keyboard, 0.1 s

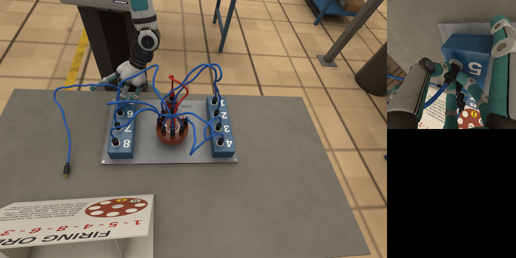R -201 651 546, -43 86 -28, 54 0 -84, 14, tips 0 -15 146, 91 -29 145, 8 13 146, -9 11 146, -100 -33 140. Base. Camera 1537, 10 84 54, 99 -12 0

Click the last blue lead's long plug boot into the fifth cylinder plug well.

> f3 x13 little 1 0 0
